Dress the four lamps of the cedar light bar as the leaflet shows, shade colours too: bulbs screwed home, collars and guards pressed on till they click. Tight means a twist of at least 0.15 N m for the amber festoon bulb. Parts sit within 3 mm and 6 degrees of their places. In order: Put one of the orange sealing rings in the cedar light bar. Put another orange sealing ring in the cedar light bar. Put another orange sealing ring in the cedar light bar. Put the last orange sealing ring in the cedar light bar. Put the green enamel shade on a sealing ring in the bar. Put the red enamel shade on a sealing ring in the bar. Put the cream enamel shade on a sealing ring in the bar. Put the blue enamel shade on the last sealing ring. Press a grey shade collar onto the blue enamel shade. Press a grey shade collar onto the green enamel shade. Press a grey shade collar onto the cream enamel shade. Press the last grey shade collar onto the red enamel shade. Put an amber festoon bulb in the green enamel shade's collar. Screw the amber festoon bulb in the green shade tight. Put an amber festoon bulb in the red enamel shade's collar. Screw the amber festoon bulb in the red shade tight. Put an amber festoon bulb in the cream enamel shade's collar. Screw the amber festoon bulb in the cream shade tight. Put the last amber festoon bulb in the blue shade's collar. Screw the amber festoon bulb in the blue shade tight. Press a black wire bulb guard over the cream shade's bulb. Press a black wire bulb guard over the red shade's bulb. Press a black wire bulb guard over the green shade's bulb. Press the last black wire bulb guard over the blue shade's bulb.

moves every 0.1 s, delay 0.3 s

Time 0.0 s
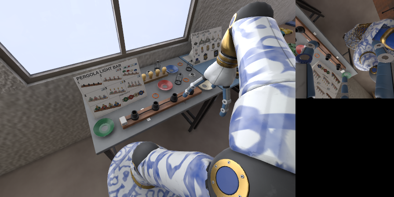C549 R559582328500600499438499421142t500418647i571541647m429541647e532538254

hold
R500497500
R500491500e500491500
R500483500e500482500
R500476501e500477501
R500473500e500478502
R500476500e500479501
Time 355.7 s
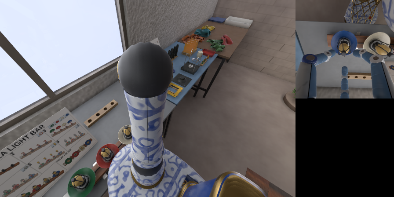C549 R497638360499600500408500461064t500459647i534519647m465520647e502529293

R500474500m499500500
R500483500
R500491500
R500496500
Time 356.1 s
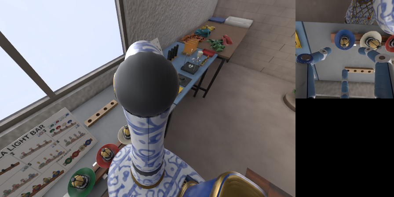C549 R497623360500600501408501461080t500452647i541524647m459524647e502528285

hold
hold
hold
hold
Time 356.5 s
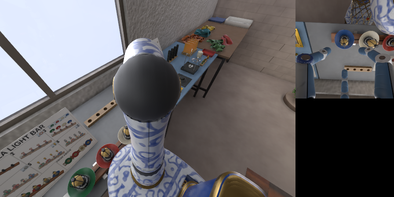C549 R497620360500600500408500461080t500452647i541524647m458524647e502528284

hold
hold
hold
hold
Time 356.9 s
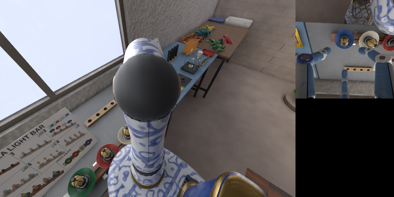C549 R497620360500600500408500461080t500452647i541524647m458524647e502528284

hold
hold
hold
hold
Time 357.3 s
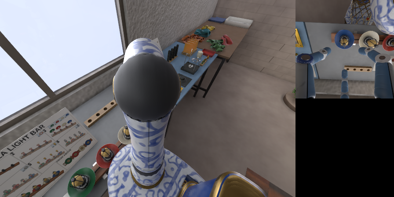C549 R497620360500600500408500461080t500452647i541524647m458524647e502528284

done
